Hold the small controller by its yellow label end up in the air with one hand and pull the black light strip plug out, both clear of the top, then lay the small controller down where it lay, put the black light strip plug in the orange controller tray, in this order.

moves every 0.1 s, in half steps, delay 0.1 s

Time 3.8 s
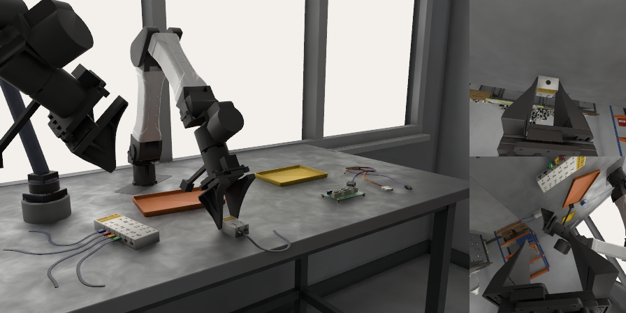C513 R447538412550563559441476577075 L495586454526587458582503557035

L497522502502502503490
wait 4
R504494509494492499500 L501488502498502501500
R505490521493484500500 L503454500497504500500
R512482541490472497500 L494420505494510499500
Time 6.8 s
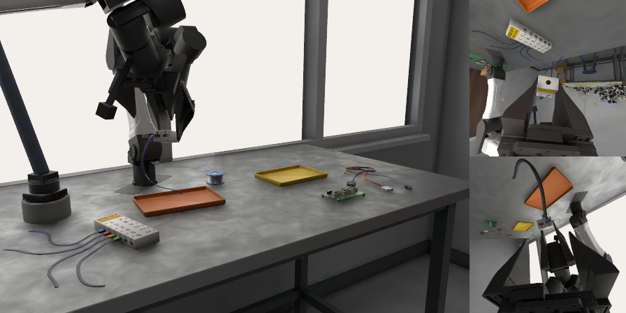C513 R459526454514571569402500520075 L463543472485570430598499478035

hold
hold
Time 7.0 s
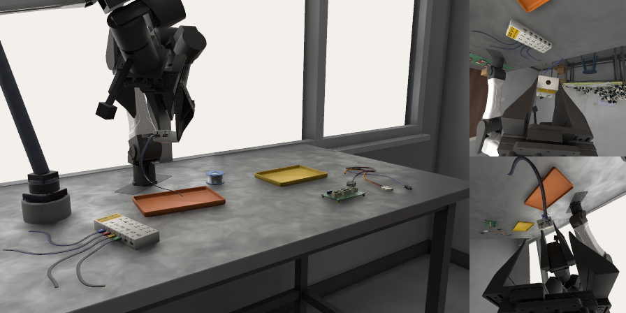C513 R459526454514571569402500520075 L463543472485570430598499478035

hold
hold
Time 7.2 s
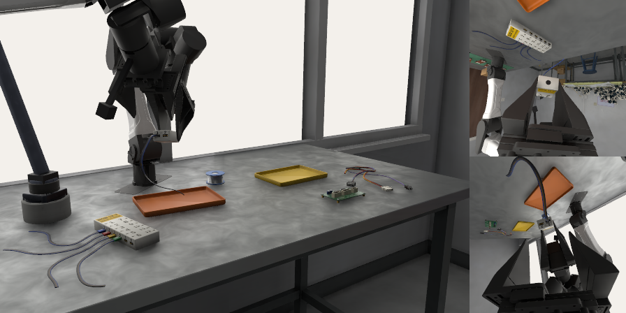C513 R459526454514571569402500520075 L463543472485570430598499478035

hold
hold
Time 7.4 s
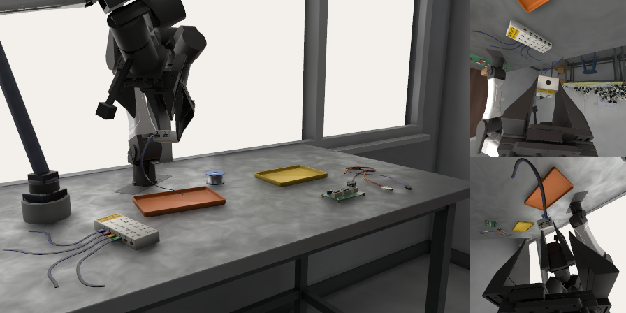C513 R459526454514571569402500520075 L463543472485570430598499478035

hold
hold
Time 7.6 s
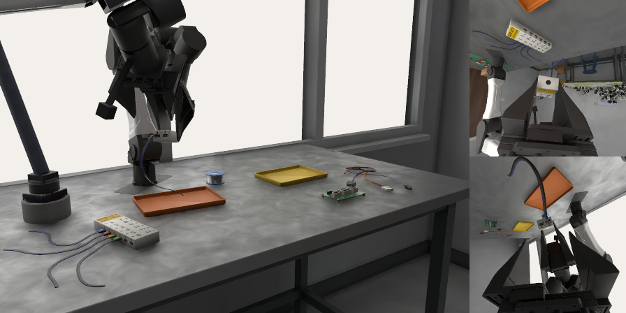C513 R459526454514571569402500520075 L463543472485570430598499478035

hold
hold
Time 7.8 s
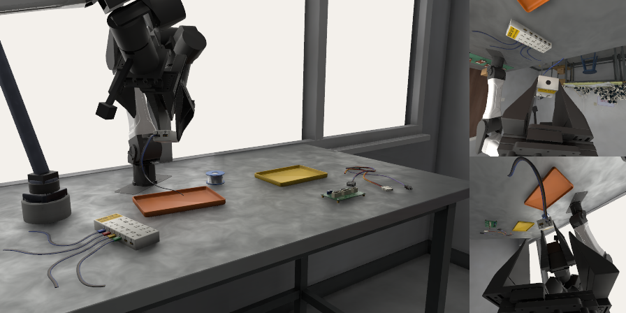C513 R459526454514571569402500520075 L463543472485570430598499478035

R502518506497500502460
R500514507498500497460
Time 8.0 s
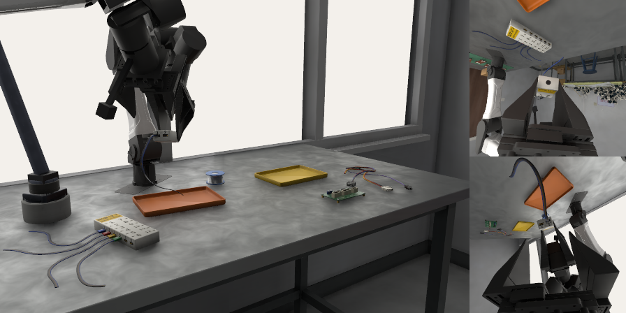C513 R459526454514571569402500520075 L463543472485570430598499478035

R497514510499498491460
R495526514498496484500
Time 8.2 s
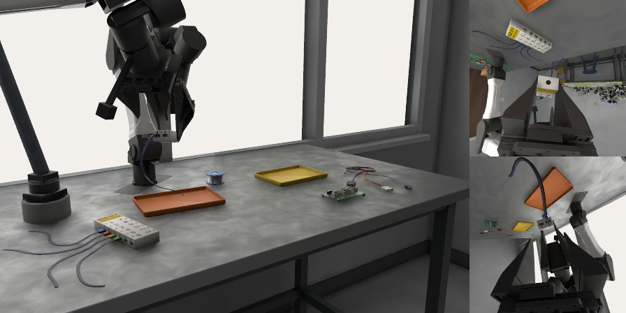C513 R459527454514571569402500520036 L463543472485570430598499478035

R493534517496494478500
R495534524498496474500
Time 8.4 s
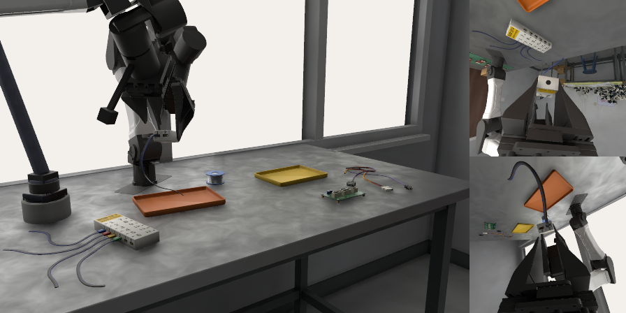C513 R458530455513572568402500519028 L464543472485570430598499478035

R503530528
R512528531500500480500
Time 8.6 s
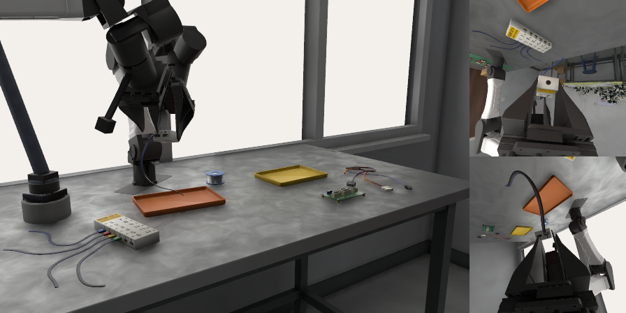C513 R456534456514572568402503517028 L464543472485570430598499478035

R520528528499502486500
R518520521499502491500
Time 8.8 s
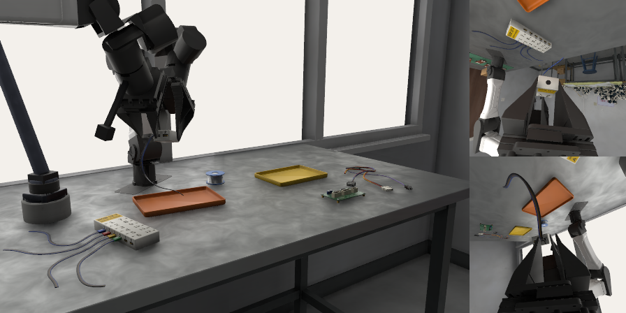C513 R457537458516572568402506516028 L463543472485570430598500478035

hold
hold
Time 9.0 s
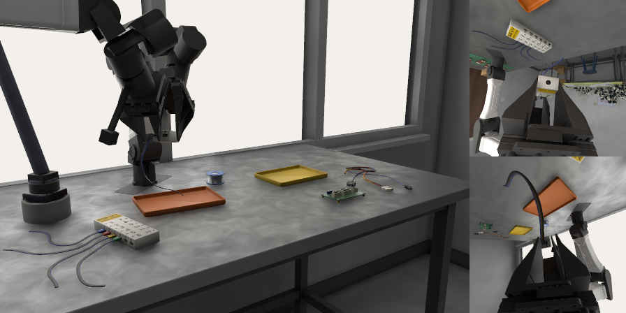C513 R458537459518571568402509516028 L463543472485570430598500478035

hold
R504512505
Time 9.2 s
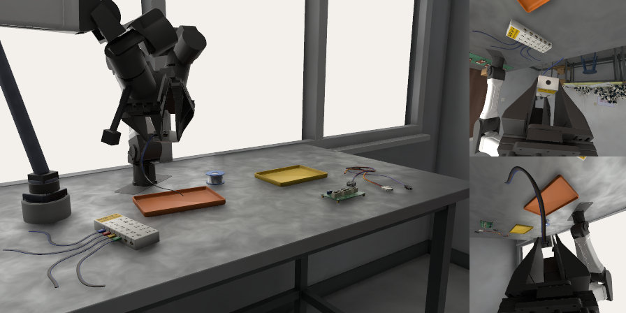C513 R458537459518571568402510517028 L463543472485570430598500478035

hold
R502512506498502501471
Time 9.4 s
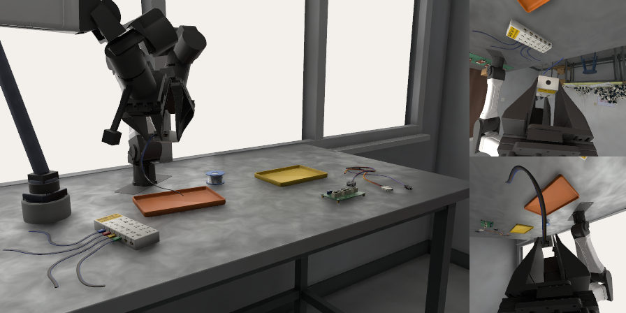C513 R458537459519571568402510517028 L463543472485570430598500478035

hold
hold
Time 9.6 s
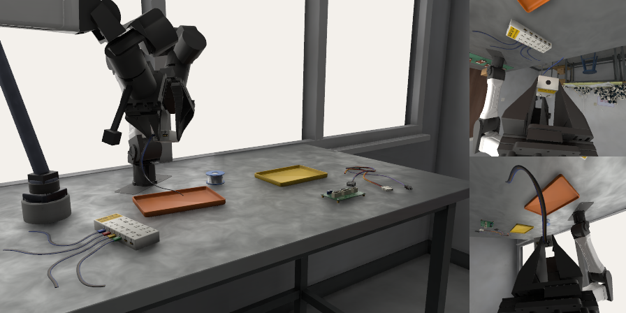C513 R459537459519571568402510517009 L463543472485570430598500478035

hold
hold
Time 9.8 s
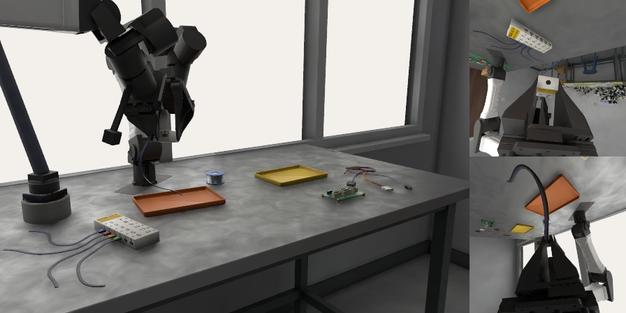C513 R459537459519571568402510518009 L464543472485570430598499478035

hold
R500514503 L503480498495502496500
R495516489495504506500 L506490508499498496500
R490518475491508509500 L508504521508496497500
R485516462487512509500 L505524538517492500500
R481514450485514511500 L501540556528490504500
R478516442481516511500 L496550570536488506500
R473518433478518514500 L492556580543486508500
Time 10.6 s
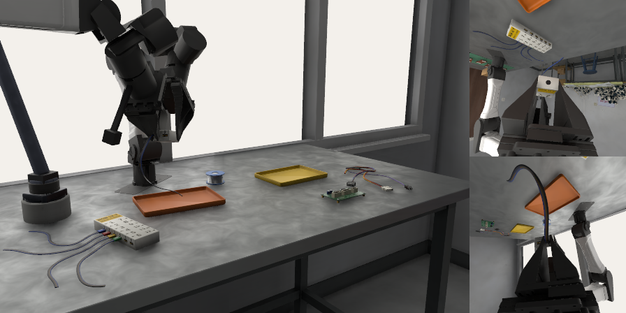C513 R459537459520571567402510518009 L464544472486571431598499479035

R472520424475520516500 L487562591547486510500
R471520420473522517500 L483564596550486511500
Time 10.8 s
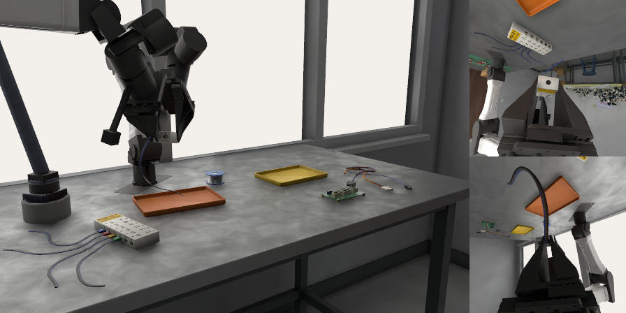C513 R458539455520575564402508520009 L464546476486576436598502482035

R477512438 L486546572537490507500
L491530549
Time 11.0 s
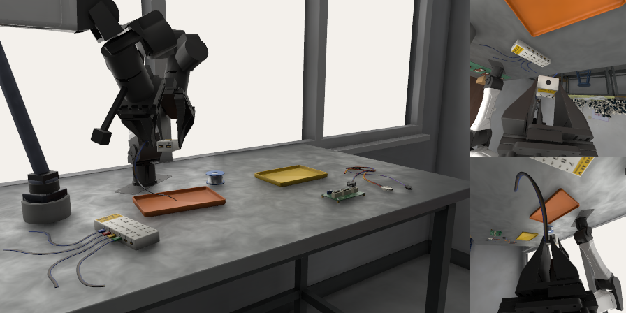C513 R457540451520578559403506524009 L462550482486581443599507485035

R486502471
L496516522511498502500
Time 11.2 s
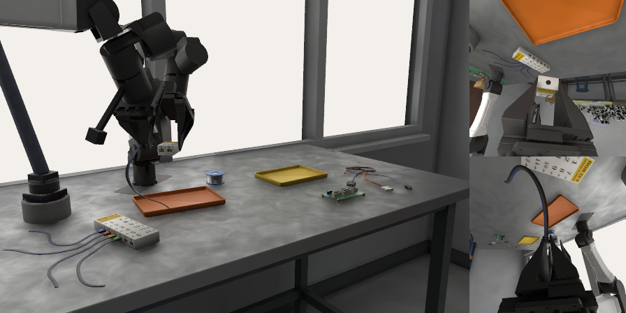C513 R456541450519580557403505525009 L462551483486583446599507486035

hold
hold
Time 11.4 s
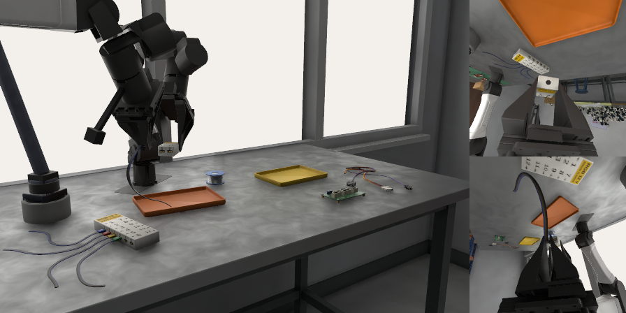C513 R456541449519580557403505525009 L462551484486583447599507486035

hold
hold
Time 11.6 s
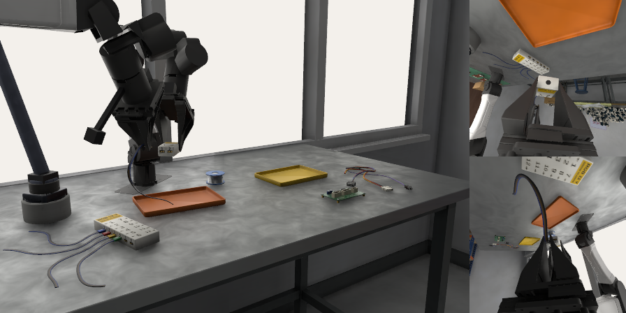C513 R456541449519580557403505525009 L462551484486583447599508486035

hold
hold
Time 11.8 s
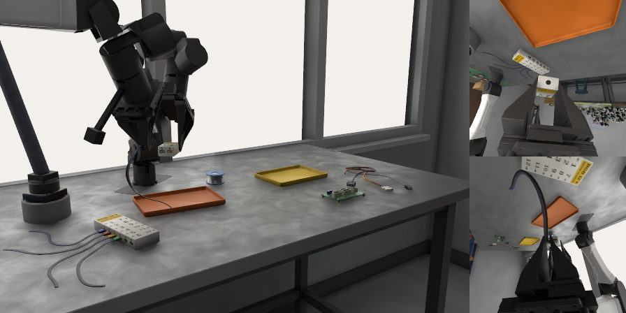C513 R456541449519580557403505525009 L462551484486584447599508486035

hold
hold
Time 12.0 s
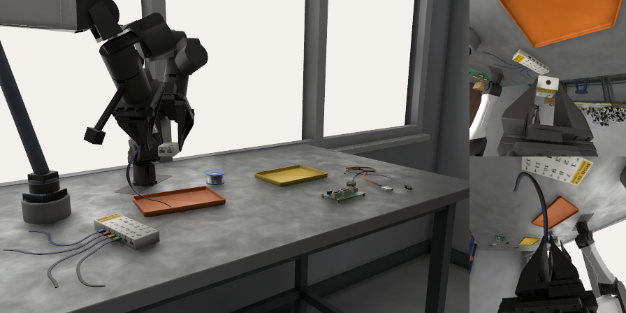C513 R456541449519580557403505525009 L462551484486584447599508486035

hold
hold
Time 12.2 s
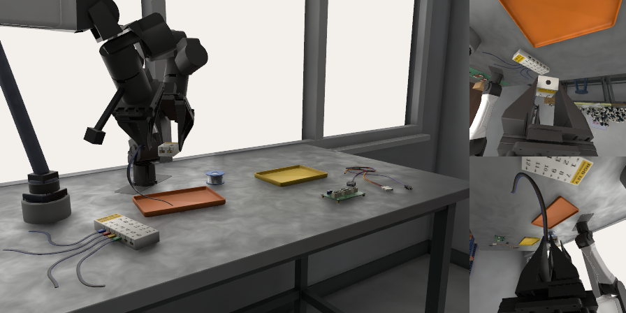C513 R456541449519580557403505525009 L462551484486584447599508486035

hold
hold
